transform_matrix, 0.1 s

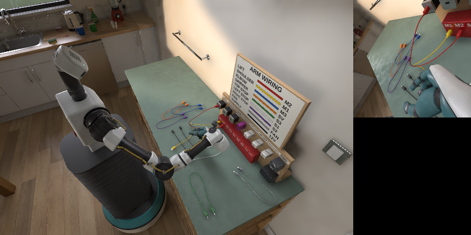R 450 -291 152, -52 81 -28, 82 39 -42, 14, tips 14 26 124, 15 68 126, 7 43 74, -10 41 66, -22 39 60. Base. Camera -30 -841 1039, 39 57 -72, 79 -61 -6
matrix: 0.229 0.820 -0.524 0.450 0.446 0.390 0.806 -0.291 0.865 -0.418 -0.276 0.152; gripper: 0.014; thumb: 0.014 0.026 0.124; index: 0.015 0.068 0.126; middle: 0.007 0.043 0.074; ring: -0.010 0.041 0.066; little: -0.022 0.039 0.060
base: 0.000 0.000 0.000

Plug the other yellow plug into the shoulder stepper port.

matrix: -0.033 0.795 -0.606 0.418 0.493 0.541 0.682 -0.295 0.870 -0.276 -0.409 0.141; thumb: 0.015 0.026 0.124; index: 0.015 0.067 0.126; middle: 0.006 0.043 0.074; little: -0.021 0.039 0.060
